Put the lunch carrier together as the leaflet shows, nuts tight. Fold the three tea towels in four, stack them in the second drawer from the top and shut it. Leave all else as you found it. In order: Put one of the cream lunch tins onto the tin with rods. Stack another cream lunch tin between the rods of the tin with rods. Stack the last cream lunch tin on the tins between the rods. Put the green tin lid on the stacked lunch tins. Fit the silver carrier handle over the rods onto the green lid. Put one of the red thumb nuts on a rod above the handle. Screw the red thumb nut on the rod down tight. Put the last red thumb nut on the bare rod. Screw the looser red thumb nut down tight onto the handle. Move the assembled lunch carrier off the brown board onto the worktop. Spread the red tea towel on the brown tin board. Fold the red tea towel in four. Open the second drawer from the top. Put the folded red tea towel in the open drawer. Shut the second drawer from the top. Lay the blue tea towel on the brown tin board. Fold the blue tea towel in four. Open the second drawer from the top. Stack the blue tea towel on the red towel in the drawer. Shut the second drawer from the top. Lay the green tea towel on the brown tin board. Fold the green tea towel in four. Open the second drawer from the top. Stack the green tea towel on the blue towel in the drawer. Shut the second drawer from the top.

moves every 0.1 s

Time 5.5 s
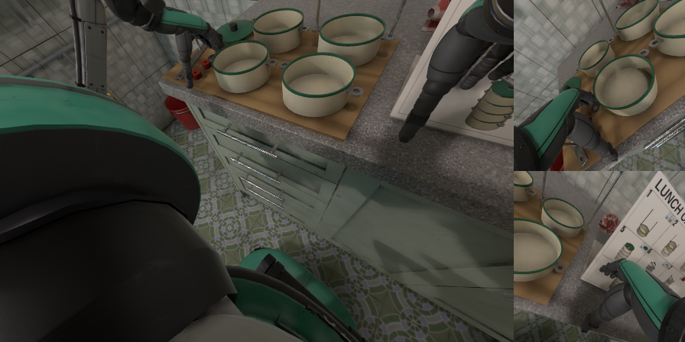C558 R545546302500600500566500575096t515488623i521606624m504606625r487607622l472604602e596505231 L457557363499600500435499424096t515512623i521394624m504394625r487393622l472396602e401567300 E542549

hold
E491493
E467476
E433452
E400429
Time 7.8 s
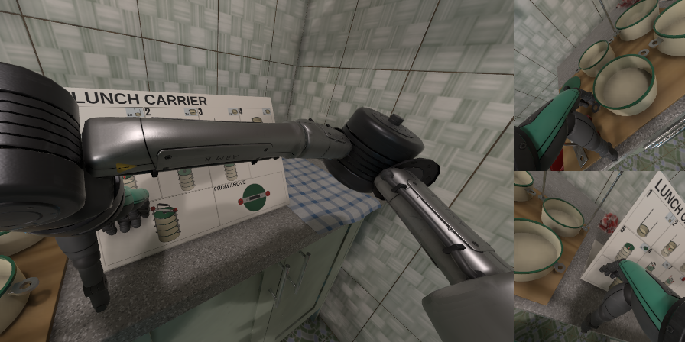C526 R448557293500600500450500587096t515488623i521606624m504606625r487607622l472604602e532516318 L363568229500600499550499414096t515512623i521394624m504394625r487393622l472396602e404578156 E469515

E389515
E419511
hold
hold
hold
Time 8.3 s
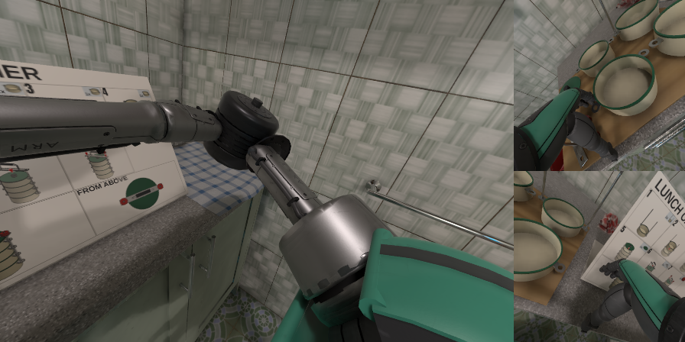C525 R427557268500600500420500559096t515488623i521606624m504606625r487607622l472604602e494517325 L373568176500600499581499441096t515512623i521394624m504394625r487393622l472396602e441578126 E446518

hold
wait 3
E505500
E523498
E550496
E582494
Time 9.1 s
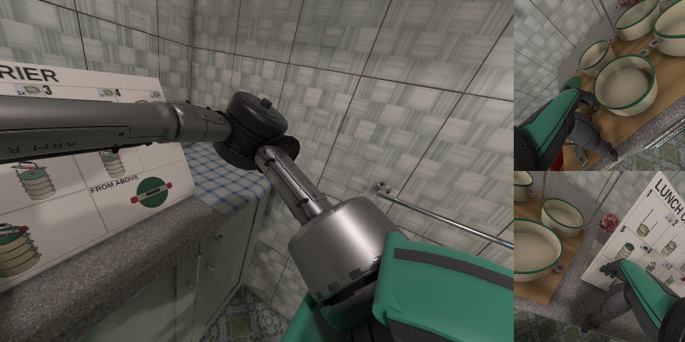C526 R429557273500600500424500565096t515488623i521606624m504606625r487607622l472604602e500516325 L370568184500600499576499436096t515512623i521394624m504394625r487393622l472396602e434578130 E450518

E611493
E635491
E652490
E661489
E660489
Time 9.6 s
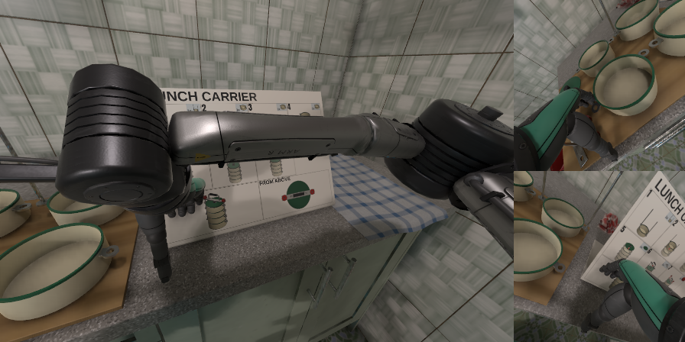C529 R474556305500600500483500599096t515488623i521606624m504606625r487607622l472604602e562515300 L372567276500600499517499402096t515512623i521394624m504394625r487393622l472396602e385577193 E490515

E649490
E630491
E604493
E572495
hold
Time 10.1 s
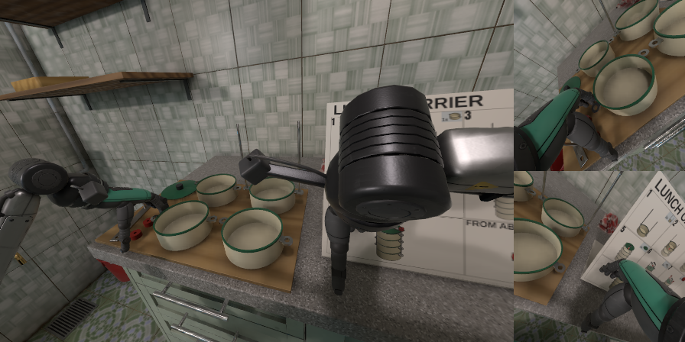C524 R526557303500600500546500589096t515488623i521606624m504606625r487607622l472604602e592516245 L427568342499600500454499411096t515512623i521394624m504394625r487393622l472396602e387578267 E528512

hold
hold
hold
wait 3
R500499500 L500499500
R500496499e499496499 L500496499e501497500
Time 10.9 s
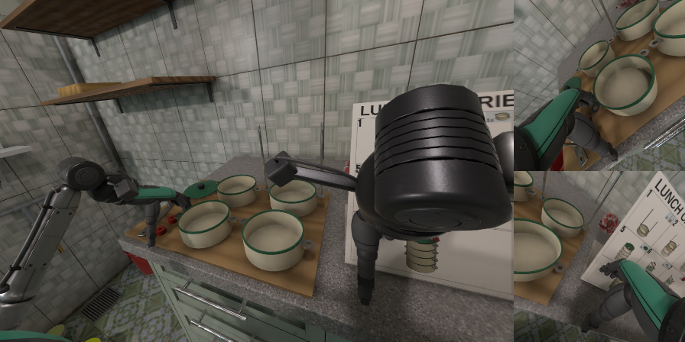C524 R531557301500600500552500586096t515488623i521606624m504606625r487607622l472604602e593516240 L434568345499600500449499414096t515512623i521394624m504394625r487393622l472396602e390578274 E532512

R500491499e498491497 L500491499e501494500
R499486499e498486495 L499486499e501488499
R499483499501500500500e497482494 L499483499501500500500e500484498
R499479499e496477493 L500479500e500480498
R500477499e496476492 L500477499e499477499
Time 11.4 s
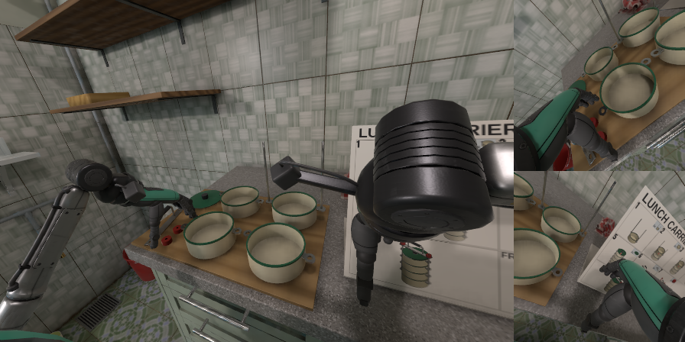C522 R533558304500600501552499585096t515488623i521606624m504606625r487607622l472604602e594517240 L436569349500600500448500414096t515512623i521394624m504394625r487393622l472396602e393580278 E532512

R500473500e496474492 L500473499e499474501
R500475500e496475493 L500475500e499475500
R500477500e496475493 L500476500e499475499
R500478500e496476493 L500477500500500499500e498476498
R501479500e496478494 L501479500e499478498
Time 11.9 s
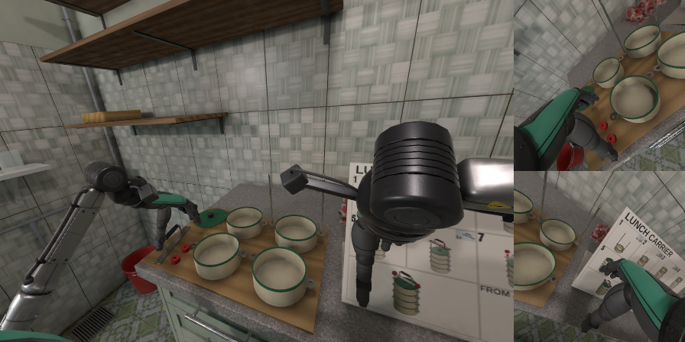C519 R536559310500600501552499585096t515488623i521606624m504606625r487607622l472604602e595517241 L440570355500600500448500415096t515512623i521394624m504394625r487393622l472396602e395580284 E532512

R500480500e497479495 L501481500e499479498
R500481500e497479495 L500481500e499479498
R500481500e497479495 L500481500e499479498
R500479500e497478495 L500480500e499478499
R500480499e497479495 L500479500e499479499
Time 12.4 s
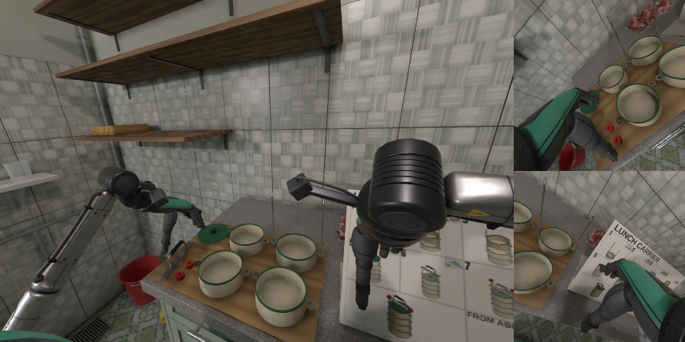C516 R540561314500600501553499585096t515488623i521606624m504606625r487607622l472604602e596519243 L443572360500600500448500415096t515512623i521394624m504394625r487393622l472396602e398582288 E532512

R500481499e497480496 L500480500e500479499
R501482500e497480496 L500481500e500479498
R501479501e497478496 L500480500e499478498
R500480500e497478497 L500480500e499478499
R499481500e497479497 L500480500e500479499
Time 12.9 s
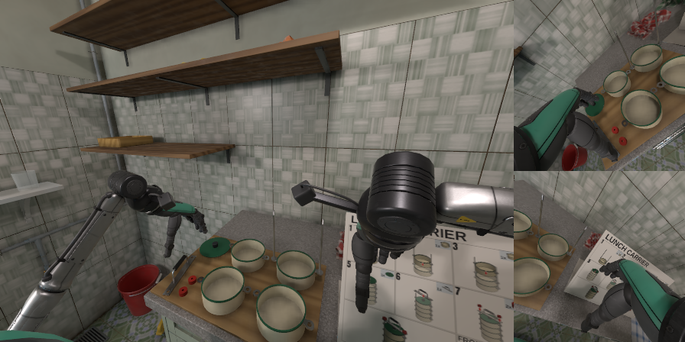C515 R542562318500600501553499585096t515488623i521606624m504606625r487607622l472604602e597520244 L445574364500600500448500415096t515512623i521394624m504394625r487393622l472396602e400583291 E532512

R500480500e497479497 L500480500e500479499
R501479500e498479497 L501479500e500478500
R501480500e498480498 L501480500e500479499
R500481500e498479498 L500481500e500479499
R500481500e498479498 L500481500e500480499
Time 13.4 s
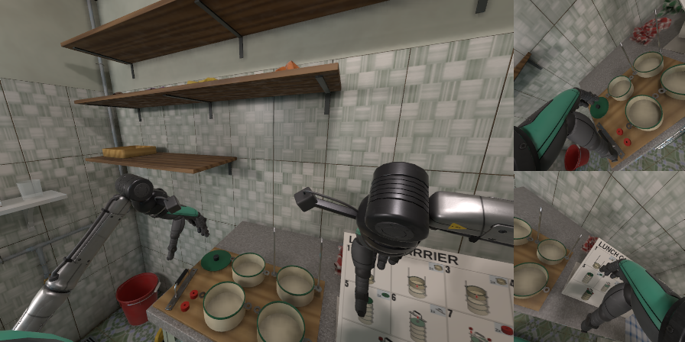C513 R544564321500600501553499585096t515488623i521606624m504606625r487607622l472604602e598521246 L447575367500600500448500415096t515512623i521394624m504394625r487393622l472396602e401583294 E532512

R500481500e498480499 L500481500500500501500e500480500
R500481500e498481499 L500480500e500480500
R500481500499500500500e498481499 L500481500e500480500
R500481500e499481499 L500482500e501481499
R500481500e499480499 L500481500e501481499
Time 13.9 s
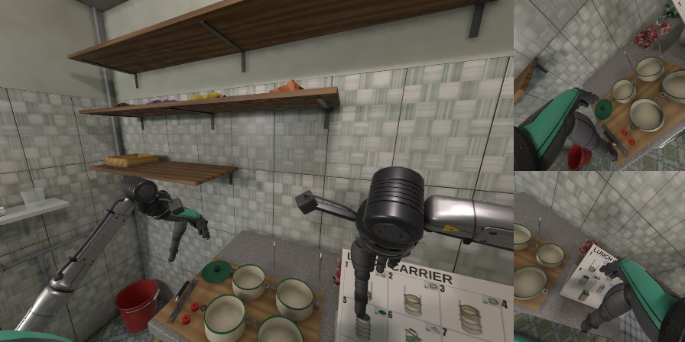C512 R545565323500600500553500585096t515488623i521606624m504606625r487607622l472604602e598521247 L448576369499600500448500415096t515512623i521394624m504394625r487393622l472396602e402584295 E532512

R500481500e500480499 L500481500e501480499
R500484500e500481499 L500483499e501482498
R501486500e500483500 L500487500e502484497
R501491500e501489500 L500491500e502489498
R500495500 L500495500e501495499
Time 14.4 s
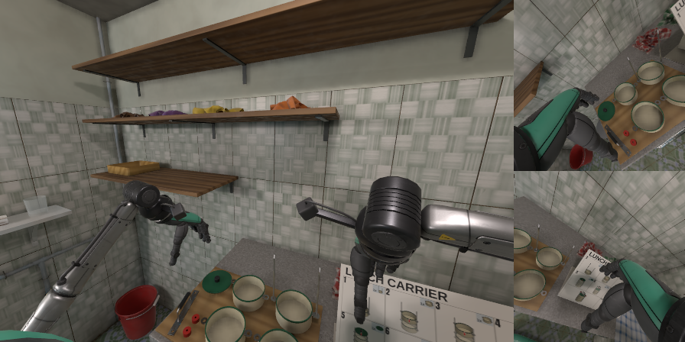C512 R546567324500600500553500585096t515488623i521606624m504606625r487607622l472604602e598523247 L449579370499600500448500415096t515512623i521394624m504394625r487393622l472396602e404586295 E532512

Le501500501
hold
hold
hold
hold
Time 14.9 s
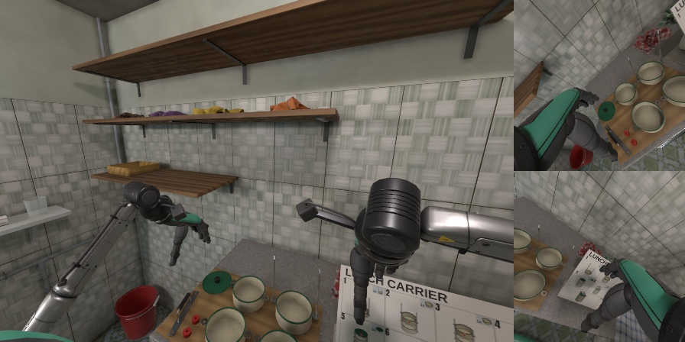C512 R546567324500600500553500585096t515488623i521606624m504606625r487607622l472604602e598523247 L449579370499600500448500415096t515512623i521394624m504394625r487393622l472396602e404586295 E532512

E499508
E494533
L500499500499500500500 E487565
E480594
E477606
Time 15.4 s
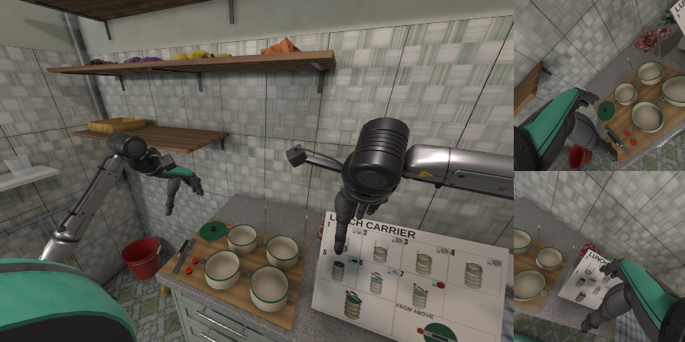C528 R540561328500600500548500588096t515488623i521606624m504606625r487607622l472604602e597517254 L441573368499600499453499412096t515512623i521394624m504394625r487393622l472396602e400579292 E529528

E479597
E486568
hold
hold
hold
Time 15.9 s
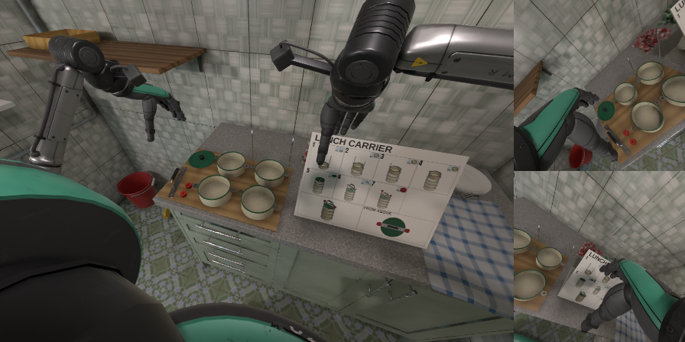C545 R534555334500600500543500591096t515488623i521606624m504606625r487607622l472604602e595511264 L433567368499600499458499409096t515512623i521394624m504394625r487393622l472396602e397574289 E525545

hold
hold
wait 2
B501504502
B503514506
L499500501 B505526510
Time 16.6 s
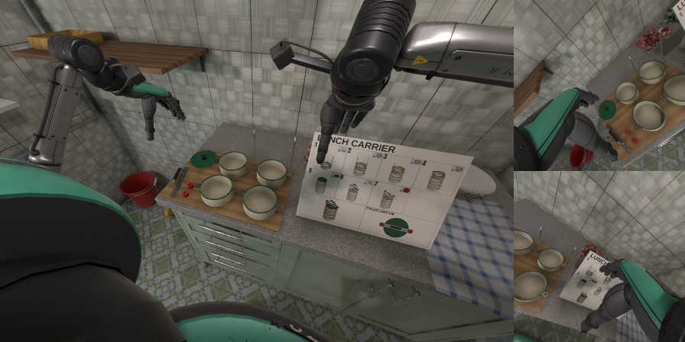C545 R534555334500600501543500591096t515488623i521606624m504606625r487607622l472604602e594511264 L432566368499600500458499409096t515512623i521394624m504394625r487393622l472396602e396574290 E525545

B506537514
B508545518
L493503504500500499500 B509550520
L497501501 B509550519
B508546518
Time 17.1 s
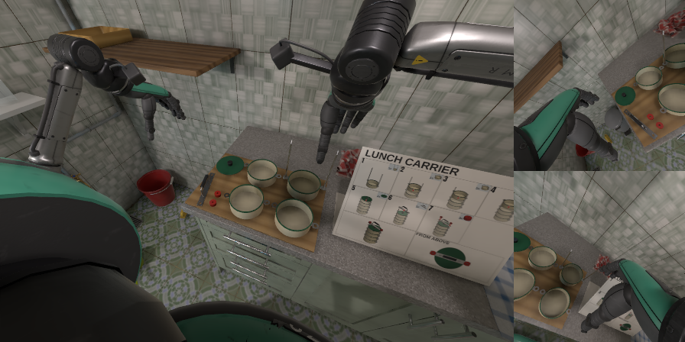C545 R534555334501600500542500591096t515488623i521606624m504606625r487607622l472604602e596511263 L433567368500600499458499409096t515512623i521394624m504394625r487393622l472396602e398574288 E525545

B507539516
B505529512
B503518507
hold
hold
